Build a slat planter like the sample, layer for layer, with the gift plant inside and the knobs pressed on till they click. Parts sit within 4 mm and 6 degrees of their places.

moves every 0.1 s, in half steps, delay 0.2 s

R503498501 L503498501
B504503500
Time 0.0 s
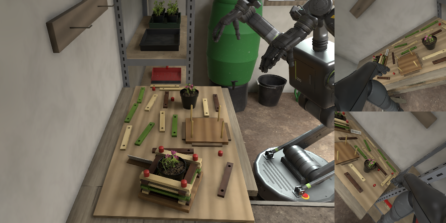C532 R575602578500600500403500477096t515488623i521606624m504606625r487607622l472604602e613587654 L600595478500600500597500523096t515512623i521394624m504394625r487393622l472396602e671589436

B514510500
B527519500
B538527500
B542530501
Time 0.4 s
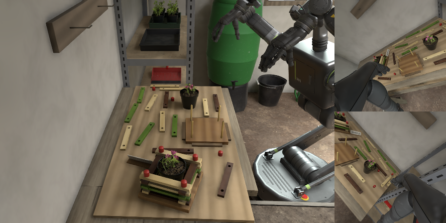C532 R573601576500600500403500477096t515488623i521606624m504606625r487607622l472604602e611587652 L598594476500600500597500523096t515512623i521394624m504394625r487393622l472396602e669589433

B541529501
B534524500
B523516499
hold
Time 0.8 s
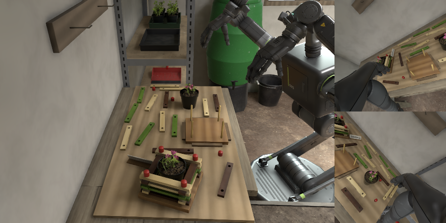C532 R556602557501600501403501477096t515488623i521606624m504606625r487607622l472604602e596587636 L581596456501600501597499523096t515512623i521394624m504394625r487393622l472396602e655589418

hold
hold
hold
hold
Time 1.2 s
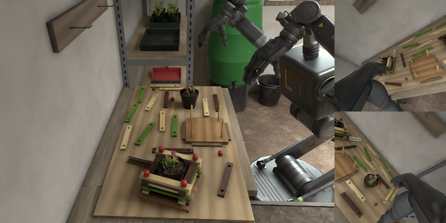C532 R555601555500600500403500477096t515488623i521606624m504606625r487607622l472604602e592587631 L580595455500600500597500523096t515512623i521394624m504394625r487393622l472396602e651588412

hold
hold
hold
hold
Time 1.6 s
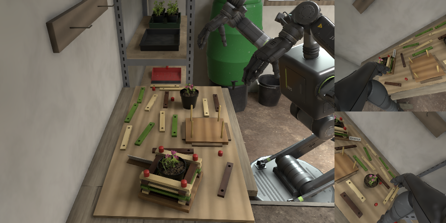C532 R553602554501600500403501477096t515488623i521606624m504606625r487607622l472604602e592587631 L578596454500600501597499523096t515512623i521394624m504394625r487393622l472396602e651589412

hold
hold
Rm500499500
Ri498500500m500485500r500492501l500499501
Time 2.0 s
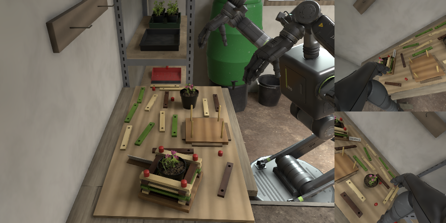C532 R554601555500600500403500477096t515488623i521606624m504606625r487607622l472604602e592587631 L579595454500600500597500523096t515512623i521394624m504394625r487393622l472396602e651589412

Ri496500500m500453485r500462496l502480507
Ri495500500m501446465r502438471l505448498
Rm502460454r502448450l507439471
Ri498500500m502484466r503476452l505461452
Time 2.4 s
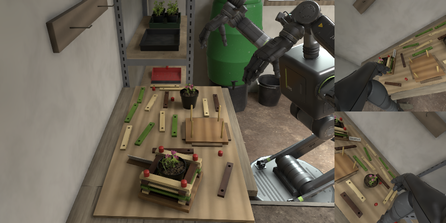C532 R554602555500600500403500477085t515488623i518605624m504570617r487579621l473590608e592587631 L579595454500600500597500523096t515512623i521394624m504394625r487393622l472396602e651589412

Rl502488465
Rm501499495l500500484
hold
R504508499500502500500t500505501i500495501r500500499l500501497 L498508494500504500500
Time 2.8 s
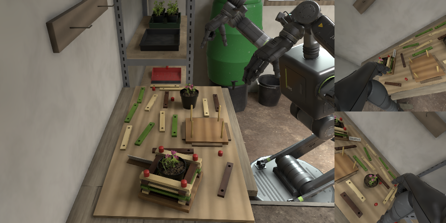C532 R554602555500600500403500477072t515488623i515605624m506544576r490540567l479538564e592587631 L579595454500600500597500523096t515512623i521394624m504394625r487393622l472396602e651589412

R506528492500504500500t500511502i500489502 L487530481500510500500
R507546485500506500500t500512501i500488501 L475552464500514500500
R508558480500508500500t500512500i500487500 L469568454500518500500
R508564480500510500500t500510500i500489500 L466574451500522500500
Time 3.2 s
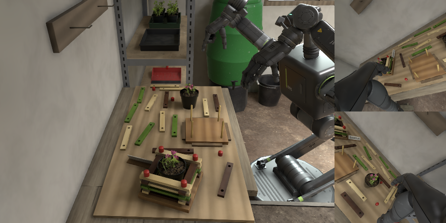C532 R554606553500600500402500479060t515496625i515597625m507544575r490540566l478539560e591587631 L577600452500600500598500518096t515512623i521394624m504394625r487393622l472396602e651591411

R510568480500510500500t500511500i500488500 L466576451501522502500
R510568480500510500500t500512500i500488500e485510488 L466574451501522502500e514544480
R510572480500510500500t500510500i500488500e485508486 L466576451500522500500
R510570480498510501500t500509500i500495500 L466576451498522501500
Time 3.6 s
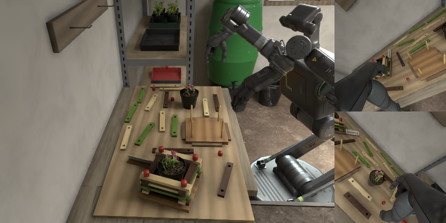C532 R556620549500600500401500486038t515510625i515581626m507544575r490540566l478539560e588591629 L569616441500600501600500502096t515512623i521394624m504394625r487393622l472396602e653603405

R510570480500510500500t500498500 L464578451499522503500
R509572478500510500500t501514497i502483496m500500498r500500499l501500498 L463576449501522502500
R509572478500510500500t500501500i500498500m500500499r499500500l501500500 L463576449500522500500
R508568480500510500500t500506499i500495499 L464576451500522500500
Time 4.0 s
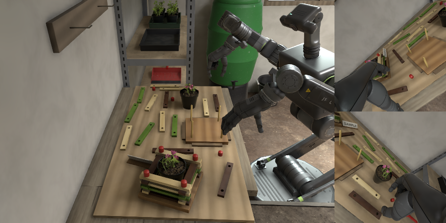C532 R558634545500600500400500493026t515518625i515574626m507544575r490540566l478539560e584593626 L562631431500600500599500487096t515512623i521394624m504394625r487393622l472396602e655611402

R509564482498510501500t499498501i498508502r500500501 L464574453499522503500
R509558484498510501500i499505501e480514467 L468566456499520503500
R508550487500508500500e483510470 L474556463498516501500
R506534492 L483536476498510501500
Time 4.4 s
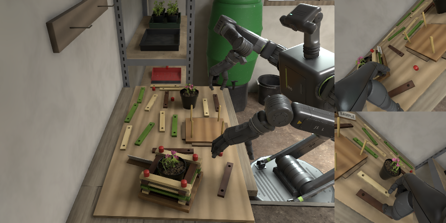C532 R559651539500600500400500502019t515523624i515569625m507544574r490540566l479539560e579597619 L553651418500600500595500469096t515512623i521394624m504394625r487393622l472396602e651618402

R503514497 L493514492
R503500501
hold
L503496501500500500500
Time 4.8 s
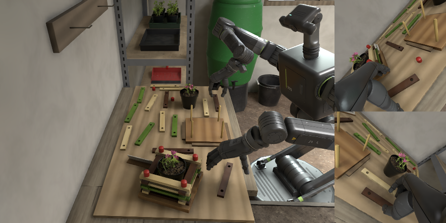C532 R560657537500600500400500504021t515522625i515572626m507544574r490540566l479539560e576599615 L550658414500600500593500464096t515512623i521394624m504394625r487393622l472396602e648622402

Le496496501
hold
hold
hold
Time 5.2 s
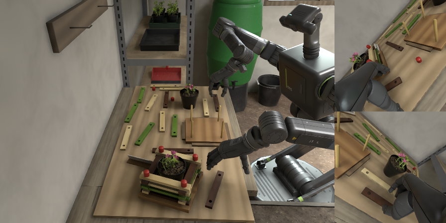C532 R560657537500600500400500504021t515522625i515572626m507544574r490540566l479539560e576599615 L550657413500600500593500463096t515512623i521394624m504394625r487393622l472396602e648621402

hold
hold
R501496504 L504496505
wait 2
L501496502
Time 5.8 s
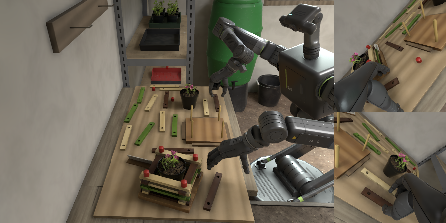C532 R560657537500600500400500504021t515522625i515572626m507544574r490540566l479539560e577599615 L550657414500600500593500463096t515512623i521394624m504394625r487393622l472396602e648621402

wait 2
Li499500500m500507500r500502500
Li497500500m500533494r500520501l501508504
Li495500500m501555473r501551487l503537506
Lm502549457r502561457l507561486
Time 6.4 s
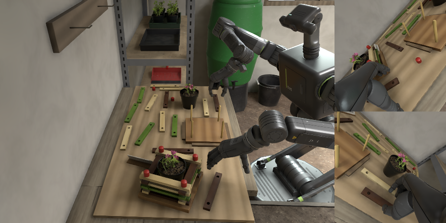C532 R560657537500600500400500504021t515522625i515572626m507544574r490540566l479539560e577599615 L550657414500600500593500464096t515512623i520394624m504399625r488395622l472396602e648621402

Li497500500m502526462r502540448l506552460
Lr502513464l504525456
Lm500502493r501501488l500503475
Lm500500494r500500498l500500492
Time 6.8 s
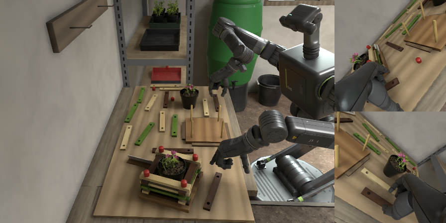C532 R560657537500600500400500504021t515522625i515572626m507544574r490540566l479539560e577599615 L550657414500600500593500464072t515512623i516395624m506456581r490460575l479461578e648621402

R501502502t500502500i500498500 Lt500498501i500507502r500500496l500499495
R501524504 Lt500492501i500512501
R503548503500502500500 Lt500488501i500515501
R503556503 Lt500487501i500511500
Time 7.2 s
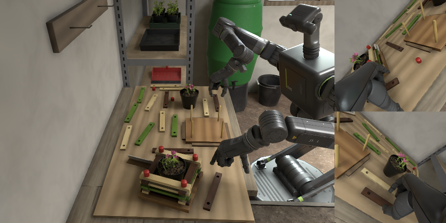C532 R560658537500600500400500504020t515523625i515571626m507544574r490540566l479539560e577599615 L550657414500600500593500464069t515511623i515399625m506456574r490460567l478461561e648621402

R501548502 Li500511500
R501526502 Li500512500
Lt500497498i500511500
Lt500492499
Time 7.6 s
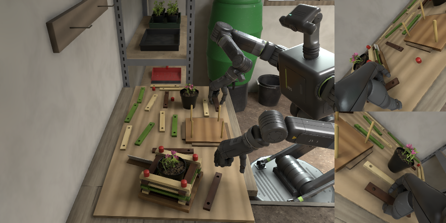C532 R560668538500600500400500505018t515524625i515570626m507544574r490540566l479539560e574604614 L550657414500600500593500464047t515497626i515414626m506456574r490460566l478461560e648621402

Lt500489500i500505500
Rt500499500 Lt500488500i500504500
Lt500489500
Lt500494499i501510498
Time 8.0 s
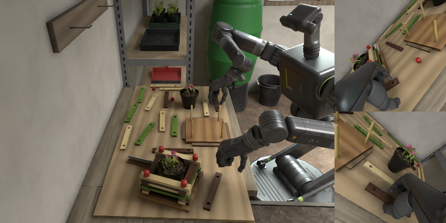C532 R560668537500600500400500505018t515524624i515570625m507544574r490540566l479539560e574604614 L550657414500600500593500464034t515489624i515425626m506456574r490460566l478461560e648621402

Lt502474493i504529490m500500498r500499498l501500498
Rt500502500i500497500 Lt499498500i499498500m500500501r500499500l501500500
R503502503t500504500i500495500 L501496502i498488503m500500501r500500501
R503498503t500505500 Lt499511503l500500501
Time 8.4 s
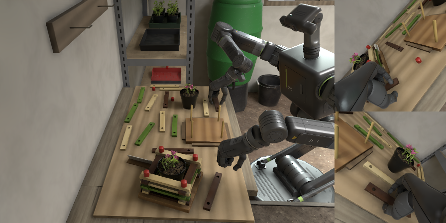C532 R560668537500600500400500505018t515524624i515570625m507544574r490540566l479539560e574604614 L550657414500600500593500464002t516468622i518446621m506456573r490460565l479461559e648621402

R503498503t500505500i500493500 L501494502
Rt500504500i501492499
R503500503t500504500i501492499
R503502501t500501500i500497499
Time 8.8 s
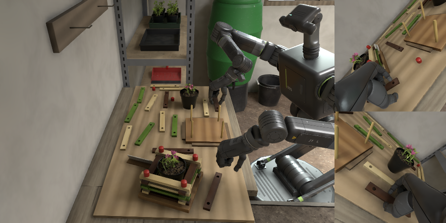C532 R560668537500600500400500505011t515529624i515567626m507544574r490540566l479539560e574604614 L550657414500600500593500464021t515478624i515428626m506456574r490460566l479461560e648621402

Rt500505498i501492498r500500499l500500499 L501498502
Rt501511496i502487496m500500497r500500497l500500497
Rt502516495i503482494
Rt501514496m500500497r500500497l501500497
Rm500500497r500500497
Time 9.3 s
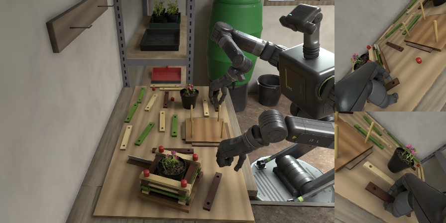C532 R560668538500600500400500505008t515531624i515564626m507544574r490540566l479539559e574604614 L550657414500600500593500464021t515478624i515428626m506456574r490460566l479461560e648621402

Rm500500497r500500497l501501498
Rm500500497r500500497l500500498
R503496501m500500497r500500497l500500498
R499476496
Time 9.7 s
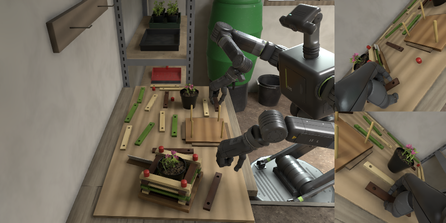C532 R560668537500600500400500505007t515532624i515563625m507544568r490540561l479540555e574604614 L550657414500600500593500463021t515478624i515428626m506456574r490460566l479461560e648621402

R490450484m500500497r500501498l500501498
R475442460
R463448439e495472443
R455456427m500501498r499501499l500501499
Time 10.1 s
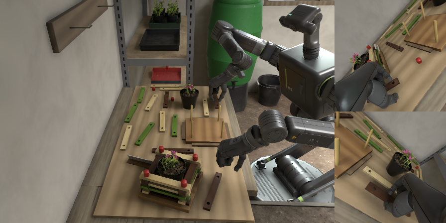C532 R558661535500600500400500505007t515531624i515563625m507544565r490540558l479540553e574602613 L550657414500600500593500464021t515478624i515428626m506456574r490460566l479461560e648621402

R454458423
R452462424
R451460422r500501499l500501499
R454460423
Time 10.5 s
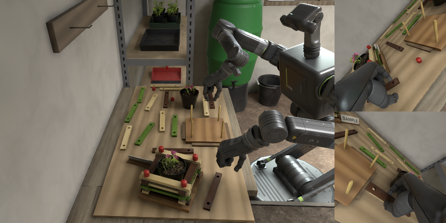C532 R550653520501600501400501505008t515531624i515563625m507545563r490541557l478541552e573597599 L550657414500600500593500464021t515478624i515428626m506456574r490460566l479461560e648620402

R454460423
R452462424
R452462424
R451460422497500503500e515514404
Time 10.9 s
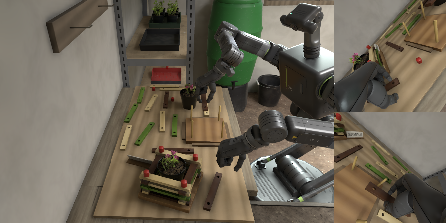C532 R538644501501600501400501505008t515531624i515563625m507545563r490542556l478542551e573596581 L550657414500600500593500464021t515478624i515428626m506456574r490460566l479461560e648620402

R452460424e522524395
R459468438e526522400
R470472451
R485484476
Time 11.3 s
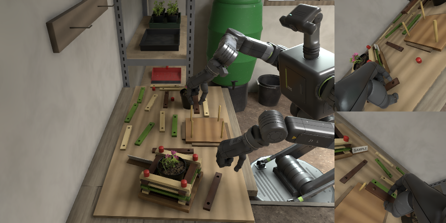C532 R528636484501600500400501505008t515531624i515563625m507545563r490542556l478542551e577598561 L550657414500600500593500464021t515478624i515428626m506456574r490460566l479461560e648621402

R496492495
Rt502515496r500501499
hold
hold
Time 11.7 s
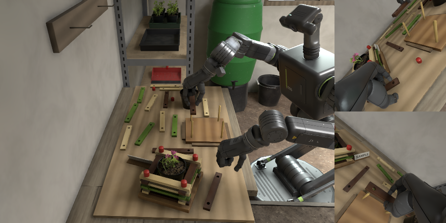C532 R525634479500600500400500505008t515531624i515563625m507545563r490542556l478542551e582600550 L550657414500600500593500464021t515478624i515428626m506456574r490460566l479461560e648621402

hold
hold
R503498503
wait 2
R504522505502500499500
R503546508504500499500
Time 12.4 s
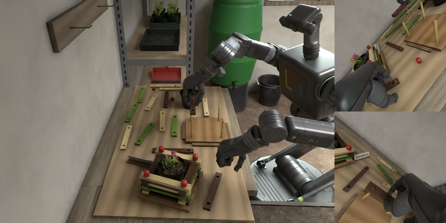C532 R525634478500600499400500505008t515531624i515563625m507545563r490543555l478542551e582600550 L550657414500600500593500464021t515478624i515428626m506456574r490460566l479461560e648621402

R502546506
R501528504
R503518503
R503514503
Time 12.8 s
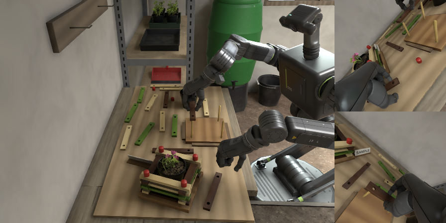C532 R525641479500600501400500505008t515531624i515563625m507545563r490543555l478542551e580603551 L550657414500600500593500464021t515478624i515428626m506456574r490460566l479461560e648621402

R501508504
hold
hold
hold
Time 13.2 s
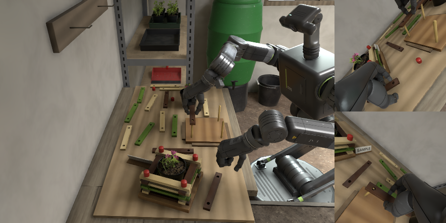C532 R525645479500600501400500505008t515531624i515563625m507545563r490543555l478542551e579604552 L550657414500600500593500463021t515478624i515428626m506456574r490460566l479461560e648621402

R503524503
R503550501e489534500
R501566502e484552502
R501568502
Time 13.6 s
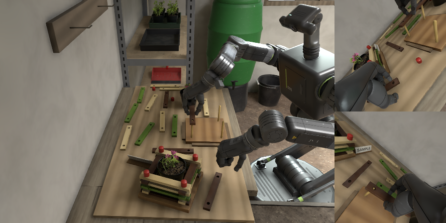C532 R525647479500600501400500505008t515531624i515563625m507545563r490543555l478542551e578605553 L550657414500600500593500464021t515478624i515428626m506456574r490460566l479461560e648621402

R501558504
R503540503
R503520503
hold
